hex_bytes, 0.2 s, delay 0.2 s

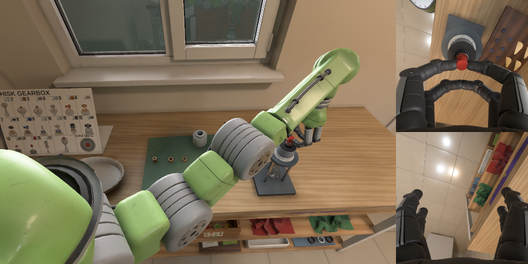R 580 527 108, 0 100 0, -38 0 93, 126, tips 18 -74 147, 18 74 147, -18 74 147, -18 -74 147. L 322 468 421, 0 100 0, -31 0 95, 11, tips 19 13 130, 18 -14 131, -18 -5 130, -18 5 130. Base. Head 28 46. Camera 712, 0 72 70, 100 0 0

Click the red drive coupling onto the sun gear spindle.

8008008008008008000008008008008008008008008008008008008007FB7FD7F6800800800FFF800800800800800800800800800800800800800800800800800
